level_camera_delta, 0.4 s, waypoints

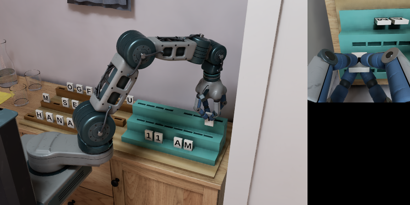R 204 730 1142, 4 100 7, -33 -5 94, 14, tips 0 -16 157, 18 0 156, 0 17 157, -18 0 157. Base. Camera 917, -1 51 86, 100 1 0

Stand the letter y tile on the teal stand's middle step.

R500534500500500500486t500508496i492500496m500488494r511500495
